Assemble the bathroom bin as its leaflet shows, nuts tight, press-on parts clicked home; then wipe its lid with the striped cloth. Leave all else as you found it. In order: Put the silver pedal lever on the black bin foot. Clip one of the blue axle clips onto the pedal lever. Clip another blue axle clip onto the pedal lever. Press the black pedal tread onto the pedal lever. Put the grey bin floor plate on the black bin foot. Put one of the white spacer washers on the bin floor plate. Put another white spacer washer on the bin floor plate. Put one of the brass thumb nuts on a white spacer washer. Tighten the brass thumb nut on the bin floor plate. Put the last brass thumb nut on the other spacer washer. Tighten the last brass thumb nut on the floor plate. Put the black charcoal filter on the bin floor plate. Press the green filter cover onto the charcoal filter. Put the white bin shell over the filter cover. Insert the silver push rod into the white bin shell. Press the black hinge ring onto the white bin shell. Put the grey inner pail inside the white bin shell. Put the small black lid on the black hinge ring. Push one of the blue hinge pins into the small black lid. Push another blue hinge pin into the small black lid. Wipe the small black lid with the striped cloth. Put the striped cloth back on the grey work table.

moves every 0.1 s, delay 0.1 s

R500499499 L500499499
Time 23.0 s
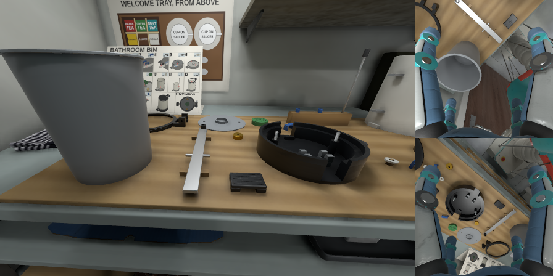C525 R558462273501600500401501512126t500427623i572500623m500572623r428500623e621423241 L491454313500600500599500489126t500573623i573500623m500427623r427500623e427415283 E507525

E493506
E480519
E469528
E473525
hold
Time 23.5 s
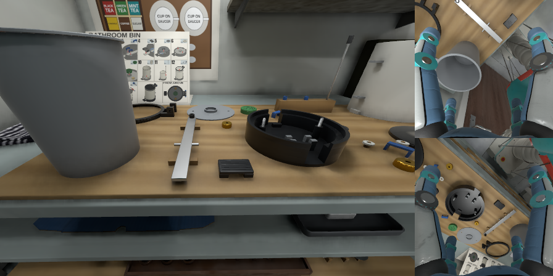C531 R554460279501600500400501502126t500427623i572500623m500572623r428500623e619421253 L483452312500600500600500498126t500573623i573500623m500427623r427500623e422413276 E501530

hold
hold
hold
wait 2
R498502504t500502500i498500500m500498500r502500500 L493501500501500500500
R495507511t500511500i489500500m500489500r511500500 L484505500502499500500
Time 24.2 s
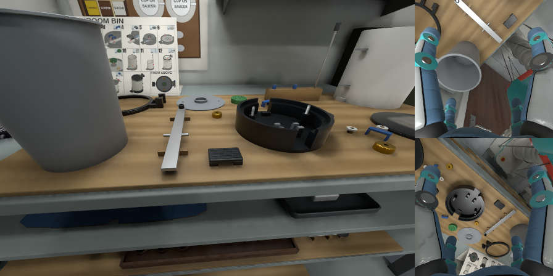C532 R552460280501600500400501500126t500428623i572500623m500572623r428500623e618420257 L481452312500600500600500501126t500573623i573500623m500427623r427500623e420413274 E500532

R490515522500499500500t500512500i488500500m500488500r512500500 L470511501504498500500
R487522531500498500500t500510499i490500499m500490499r510500499 L458516502505498500500
R485526537t500507499i490500499m500490499r510500499 L452518503506498499500
R484527539501499500500t500506500i489500500m500489500r511500500e482509526 L450519503506497500500e454509484
R484528539501498500500t500505500i488500500m500488500r512500500e480510525 L449520502506497500500e456510481
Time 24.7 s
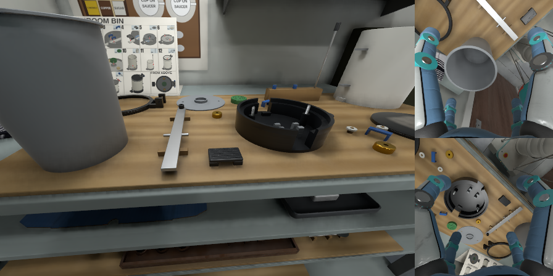C532 R546471295501600499400501498099t500443623i556500623m500556623r444500623e611424269 L461460313501600509600499504126t500573623i573500623m500427623r427500623e398417268 E500532

R484528538t500506500i488500500m500488500r512500500e479512526 L450519502506497500500
R481528536500501500500t500507500i488500500m500488500r512500500e477514526 L452519502506498500500
R478527533500503500500t500508500i488500500m500488500r512500500e474513525 L455517502506498500500t500496500i496500500m500504500r504500500
R471527526501507500500t500509500i488500500m500488500r512500500e470512523 L466513501504498500500t500488500i488500500m500512500r512500500
R464526519501512501500t500509500i490500500m500490500r510500500e466510521 L479507500503499500500t500488500i488500500m500512500r512500500
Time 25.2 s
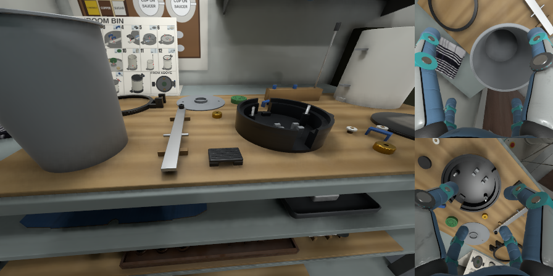C532 R536487315501600499400501500071t500453623i538500623m500538623r462500623e596431283 L435471314500598519600498509126t500570623i570500623m500430623r430500623e379424258 E500532

R503496497500499500500t500512500i495500500m500495500r505500500 L500498498500500500500t500490500i489500500m500511500r511500500
Rt500512500i496500500m500496500r504500500 Lt500494500i491500500m500509500r509500500
Rt500501500i496500499m500496499r504500499 Lt500495500i496500500m500504500r504500500
Rt500501499i493500498m500493498r507500498 L497500500t500496500i496500500m500504500r504500500
Rt500501500 Lt500503500i495500500m500505500r505500500
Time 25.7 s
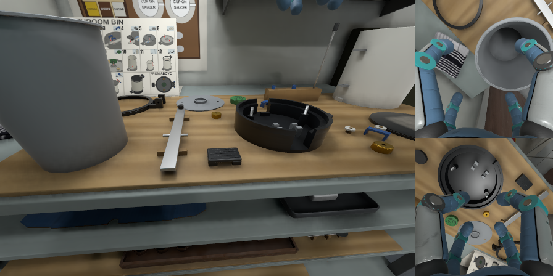C532 R534488316501600499400501500050t500465623i529500623m500529623r471500623e597431283 L435471314500598519600498509097t500555624i555500624m500445624r445500624e379424258 E500532

Rt500505499i494500498m500494498r506500498 Lt500499501i489500500m500511500r511500500
Rt500500501i504500501m500504501r496500501 Lt500503500i500500499m500500499r500500499
R496501499500502500500t500502500i502500501m500502501r498500501 L501499503t500498500i503500500m500497500r497500500
R490506501500504500500t500509497i490500497m500490497r510500497 L502499509t500497499
R479516504500508500500t500501500i502500501m500502501r498500501 L504500520501500500500i502500500m500498500r498500500
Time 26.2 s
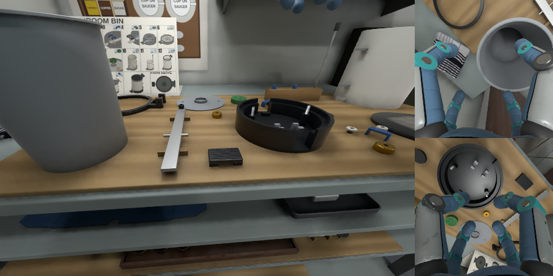C532 R533489316501600499400501503044t500469623i526500622m500526622r474500622e595432284 L435472316500598519600498509094t500556624i552500623m500448623r448500623e380424260 E500532

R468525508500513500500t500500501i505500502m500505502r495500502 L506500531
R461529509500516500500 L507501537
R457532509500517500500e460512515 L507501537501499500500t500498500i499500500m500501500r501500500
R457533510501517501500i502500500m500502500r498500500 L506500529t500489500i490500500m500510500r510500500
R457532510501517501500 L504500519t500493500i491500500m500509500r509500500
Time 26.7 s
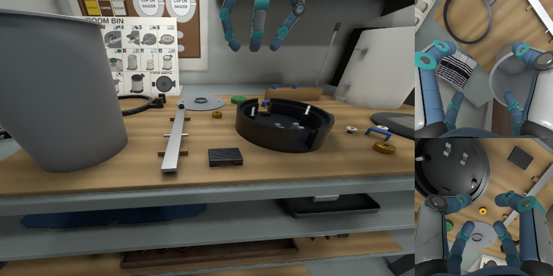C532 R514504321501600499404502528045t500471623i529500623m500529623r471500623e575438292 L438472333500598520600498509090t500552623i552500623m500448623r448500623e390426270 E500532

R457532509501517500500 L502499510t500502500i499500500m500501500r501500500
R458532509500517500500 Lt500501500i496500500m500504500r504500500
R459531509500517501500e455523502 Li496500500m500504500r504500500
R461530508501516501500 Lt500497500
R469523506501512500500 Lt500495500
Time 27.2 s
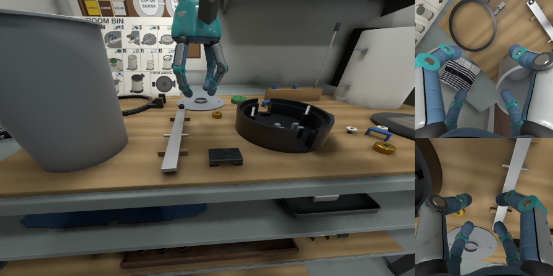C532 R491522327501600499418501557046t500471623i530500623m500530623r470500623e551452294 L439473337500598521600498509077t500547623i543500623m500457623r457500623e391426272 E500532

R479515504501508500500 L500499499
R490507502501504501500 Lt500487498i480500496m500520496r520500496
Lt500498500i499500500m500501500r501500500
R500499499500500500500 Li504500500m500496500r496500500
hold
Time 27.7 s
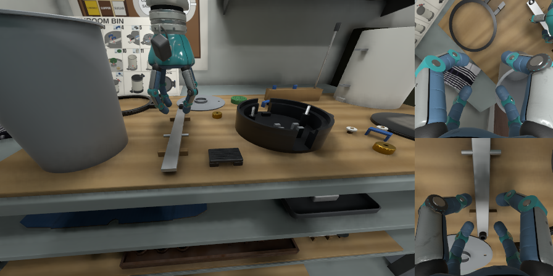C532 R483528328500600500424500565046t500471623i530500623m500530623r470500623e544456294 L439473337500598521600498509060t500539623i535500623m500465623r465500623e391426272 E500532

Lt500502500
R500498499
hold
L500498498
R500497498 L500497498
hold
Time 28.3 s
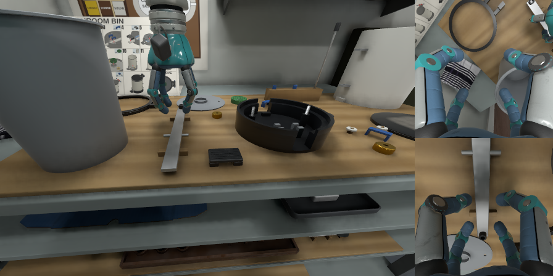C532 R483528328500600500424500565046t500471623i530500623m500530623r470500623e544456294 L439473337500598521600498509070t500542623i542500623m500458623r458500623e391426272 E500532

R500497499 L500497499
hold
hold
R501503496
R501509494
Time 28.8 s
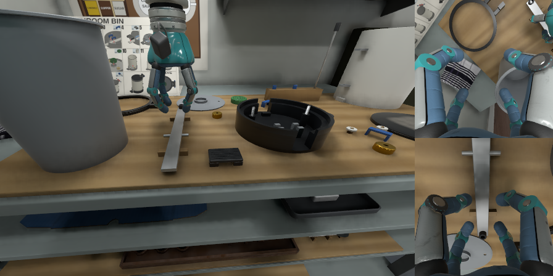C532 R483528328500600500424500565046t500471623i530500623m500530623r470500623e544456294 L439472337500598521600498509070t500542623i542500623m500458623r458500623e391426272 E500532

R502515493
R502517493
R502513495
R500508497
R500503499
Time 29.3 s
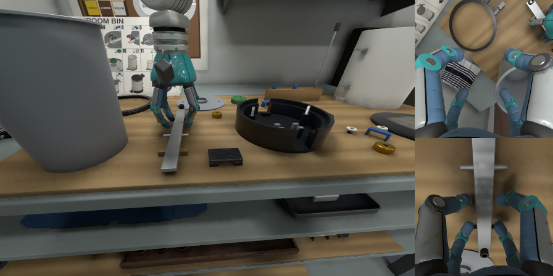C532 R484536325500600500424500565046t500471623i530500623m500530623r470500623e545460295 L439472337500598521600498509070t500542623i542500623m500458623r458500623e391426272 E500532

R500500499
hold
Rt500504500i496500500m500496500r504500500
Rt500505500i495500500m500495500r505500500
Rt500505500i495500500m500495500r505500500
Rt500505500i495500500m500495500r505500500
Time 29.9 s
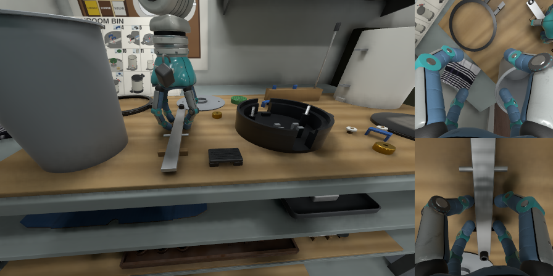C532 R484536325500600500424500565037t500475623i525500623m500526623r475500623e545460295 L439472337500598521600498509070t500542623i542500623m500458623r458500623e391426272 E500532

Rt500505500i495500500m500495500r505500500
Rt500500499i495500500m500495500r505500500
Rt500504498i495500498m500495498r505500498
Rt500511496i486500494m500486494r514500494
Rt500517492i478500488m500478488r522500488
Rt500517492i476500487m500476487r524500487
hold
Ri478500488r522500488
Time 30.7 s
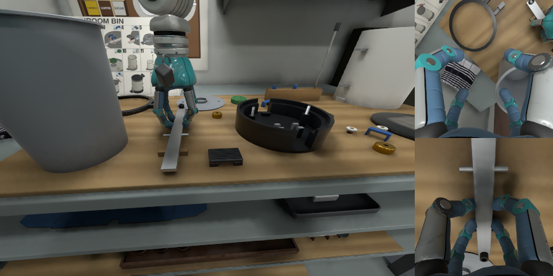C532 R484536325500600500424500565028t500479622i521500622m500521622r479500622e545460295 L439472337500598521600498509070t500542623i542500623m500458623r458500623e391426272 E500532

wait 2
R501494499 Lt500496500i495500500m500505500r505500500
R503488499 Lt500484497i477500495m500523495r523500495
R512481500e513484501 Lt500495499i493500499m500507499r507500499
R523476500e524478502 Lt500502501i503500501m500497501r497500501
R536476501e536478503
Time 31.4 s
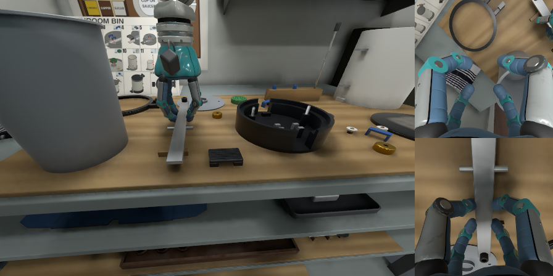C532 R489530325500600500424500565028t500479622i521500622m500521622r479500622e551454295 L439472337500598521600498509053t500535622i532500622m500468622r468500622e391426272 E500532

R546478501500500500500e544479502
R552480502e549480499 Lt500501500
R553483501e549482495
R554489501
R553495501
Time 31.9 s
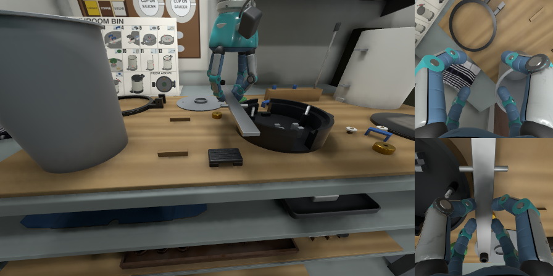C532 R517521326500600500424500565028t500479622i521500622m500521622r479500622e577444294 L439472337500598521600498509061t500538623i537500623m500463623r463500623e391426272 E500532

R551503501
R545510500e534502492
R532511499
R519508499500501499500
R509504499
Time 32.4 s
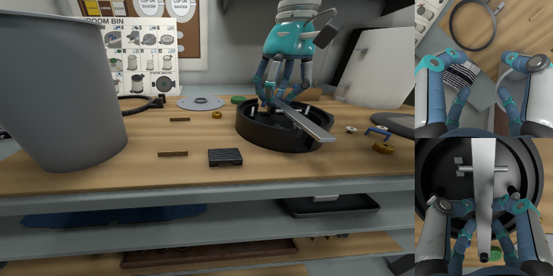C532 R537526327500600500425500566028t500479622i521500622m500521622r479500622e593445291 L439472337500598521600498509061t500538623i537500623m500463623r463500623e391426272 E500532

R503500499
hold
hold
R500500500
R500502501
R500506501499499500500
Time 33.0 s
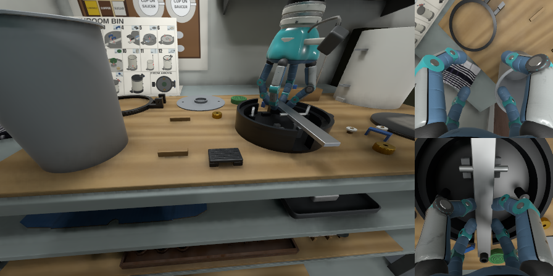C532 R538527327500600499425501566028t500479622i521500622m500521622r479500622e594446291 L439472337500598521600498509061t500538623i537500623m500463623r463500623e391426272 E500532

R501509501498499500500
R501511501
R501510501499500499500
R501509500
R500508499
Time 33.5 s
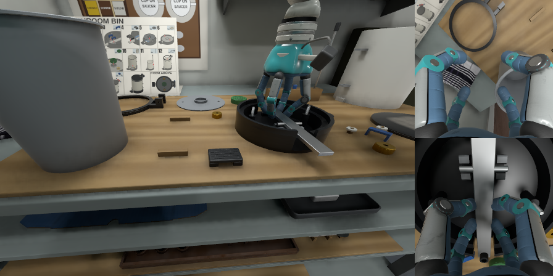C532 R539533328501600497424503565028t500479622i521500622m500521622r479500622e593450292 L439472337500598521600498509061t500538623i537500623m500463623r463500623e391426272 E500532

R500505499
R500502499
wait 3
Rt500508496i488499495m500488495r512499495
Rt500501500i499500500m500499500r501500500
Rt500499500i501500500m500501500r499500500
Rt500498500i502500500m500502500r498500500
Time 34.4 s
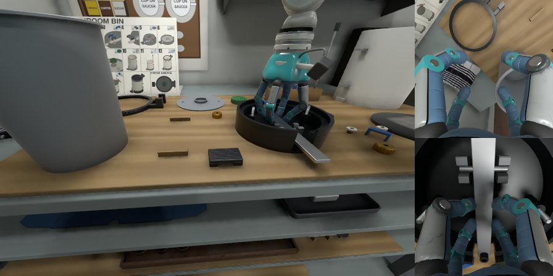C532 R539535328501600497424503565031t500478623i522500623m500522623r478500623e592451293 L439472337500598521600498509061t500538623i537500623m500463623r463500623e391426272 E500532

R500499499t500497499i503500499m500503499r497500499
Rt500495500i504500500m500504500r495500500
Rt500495500i505500500m500505500r495500500
hold
Rt500499500i502500500m500502500
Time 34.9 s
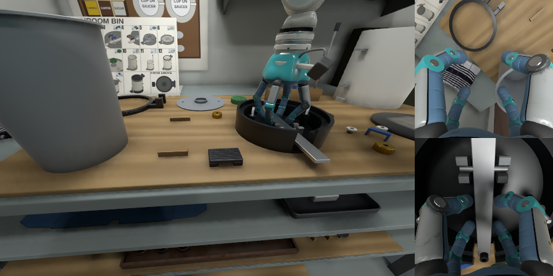C532 R539535328501600497424503565044t500471623i528500623m500528623r472500623e592451293 L439472337500598521600498509061t500538623i537500623m500463623r463500623e391426272 E500532

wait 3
R500496499
R500491499
R501484502500502500500
R503477506500505500500e500489497
R505473512500509500500e499486496
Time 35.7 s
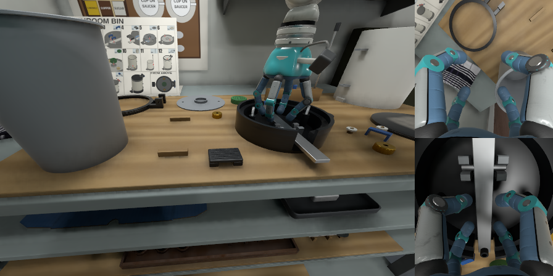C532 R539531329501600497426503567044t500471623i529500623m500529623r471500623e593448292 L439472337500598521600498509061t500538623i537500623m500463623r463500623e391426272 E500532

R508474517500514500500
R509476520501517500500
R508480519501518500500
R506486517500518500500
R504492513500518499500
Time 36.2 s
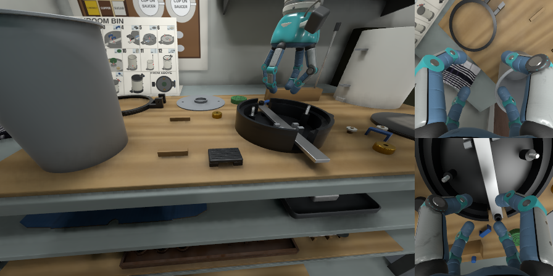C532 R543519339501600498448502585044t500471623i528500623m500529623r471500623e591445291 L439472337500598521600498509061t500538623i537500623m500463623r463500623e391426272 E500532

R502497510501518499500
R501499508501518500500
R501500508501519500500
R502500508500519500500e492500503
R501500508500518500500
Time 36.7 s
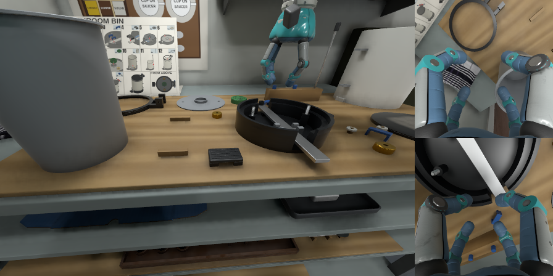C532 R544518344501600498480502598044t500471623i528500623m500529623r471500623e588445292 L439472337500598521600498509061t500538623i537500623m500463623r463500623e391426272 E500532

R501500508501518499500
R501500508501518500500
R501500508500518500500
R501500508500518500500
R501500508501518500500
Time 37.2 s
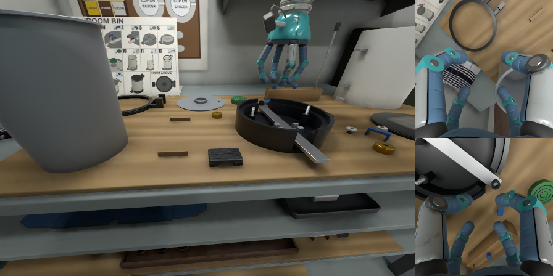C532 R545519349501600498515502599044t500471623i528500623m500529623r471500623e585447294 L439472337500598521600498509061t500538623i537500623m500463623r463500623e391426272 E500532

R501500508501518500500
R501500508500519500500e491501502
R502500509500519500500
R502501509501518500500
R504506509501518500500
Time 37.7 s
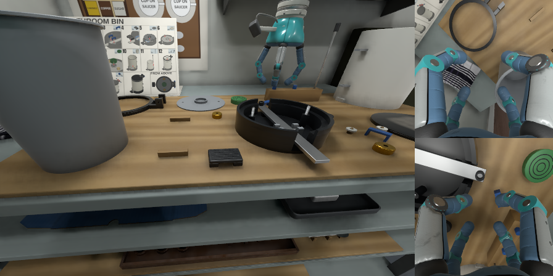C532 R545520354500600499548501588044t500471623i528500623m500529623r471500623e581449295 L439472337500598521600498509061t500538623i537500623m500463623r463500623e391426272 E500532

R506510510500518500500
R507514510500518500500
R508515509500517500500
R506513507501514500500
R504508505501509500500
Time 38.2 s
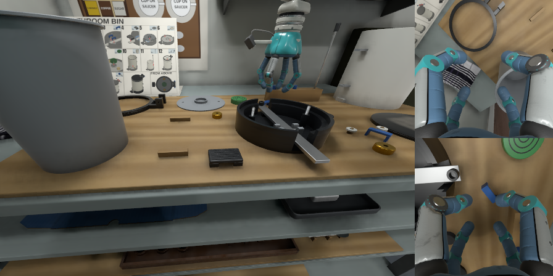C532 R549527360500600499574500567044t500471623i528500623m500529623r471500623e578456297 L439473337500598521600498509061t500538623i537500623m500463623r463500623e391426272 E500532

R502503503500505500500
R501501500500502500500
hold
hold
hold
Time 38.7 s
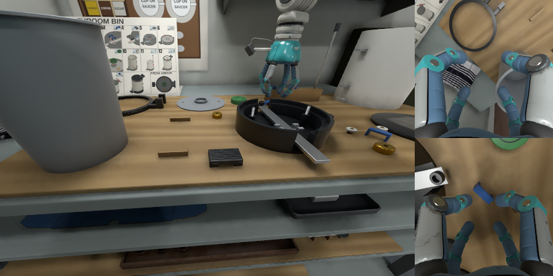C532 R550530361500600500578500562044t500471623i528500623m500529623r471500623e578457297 L439472337500598521600498509061t500538623i537500623m500463623r463500623e391426272 E500532

R496502500
R493506500
R491512500500501500500
R492514500
R495512499
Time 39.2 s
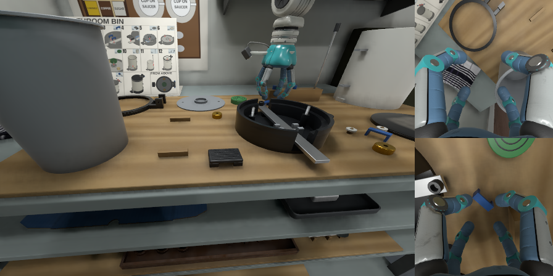C532 R547534362500600500579500562044t500471623i528500623m500529623r471500623e574461298 L439472337500598521600498509061t500538623i537500623m500463623r463500623e391426272 E500532

R498506499
R500502499
hold
hold
Rt500503500i497500500m500497500r503500500
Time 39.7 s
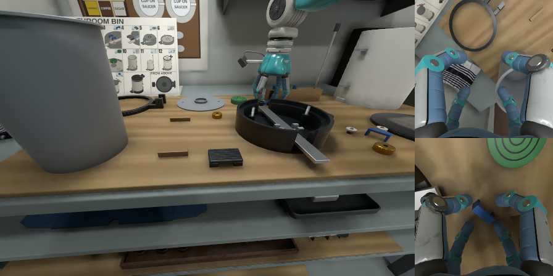C532 R546537362500600500579500562044t500471623i528500623m500529623r471500623e574462298 L439472337500598521600498509061t500538623i537500623m500463623r463500623e391426272 E500532

Rt500504500i496500500m500496500r504500500
Rt500504500i496500500
Rt500504500i496500500m500496500r504500500
Rt500504500i496500500m500496500r504500500
Ri496500500m500496500r504500500
Rt500508497i488500495m500488495r512500495
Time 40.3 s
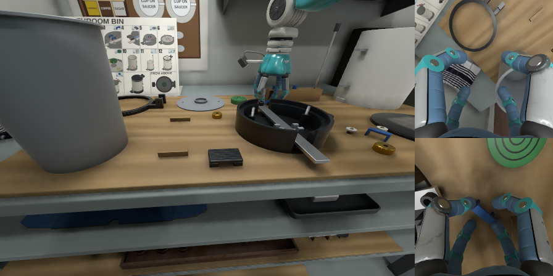C532 R546537362500600500579500562032t500478623i523500623m500523623r477500623e574462298 L439472337500598521600498509061t500538623i537500623m500463623r463500623e391426272 E500532

Rt500518491i474500486m500474486r525500486
Rt500524486i469500479m500467478r531500479
Rt500521488i482500489m500471483r518500489
Rt500518491i490500495m500475486r510500495
Rt500516492i494500497m500478488r508500496
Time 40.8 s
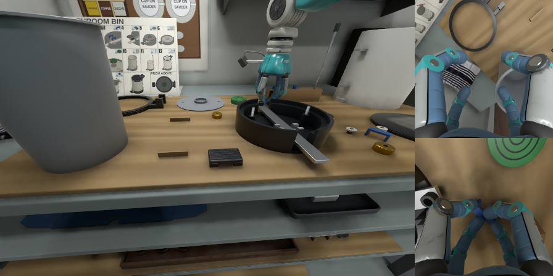C532 R546537362500600500579500562027t500480622i508500617m500520622r491500617e574462298 L439472337500598521600498509061t500538623i537500623m500463623r463500623e391426272 E500532

Rt500514493i496500498m500480490r505500497
Rt500512494i499500500m500484492r502500499
R500495499t500511495i499500500m500485493r501500500
R499489498500499500500t500510495i499500500r500500501e499491499
R497480494500496500500m500485493r499500501
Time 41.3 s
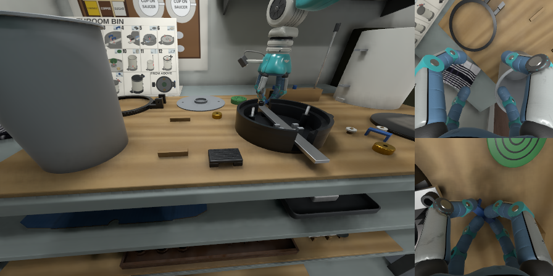C532 R546535361500600500579500562028t500479622i510500618m500521622r491500617e574461298 L439472337500598521600498509061t500538623i537500623m500463623r463500623e391426272 E500532

R494473488500491500500i499500500m500486494
R493472482500486500500i500499500r498500501
R491473477500483500500
R491479473500481500500t500510496m500487494
R492485470500481500500e513477491
